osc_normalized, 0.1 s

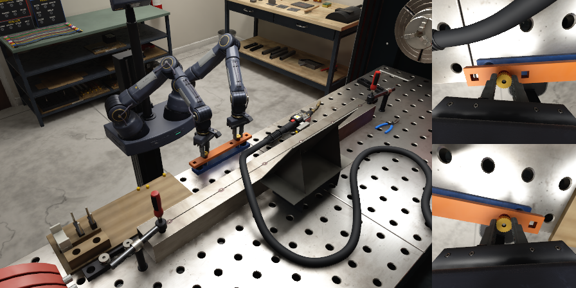R 417 40 941, 0 0 -100, 30 -96 0, 28. L 416 260 940, 0 0 -100, -14 -99 0, 28. Base. Camera 1516 -765 1988, -63 50 -59, 64 77 -2

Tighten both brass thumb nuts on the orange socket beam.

[0.000, 0.000, 0.000, -0.004, 0.006, -0.004, 0.28, 0.000, 0.000, 0.000, 0.000, 0.000, 0.000, 0.27, 0.000, 0.000, 0.000]
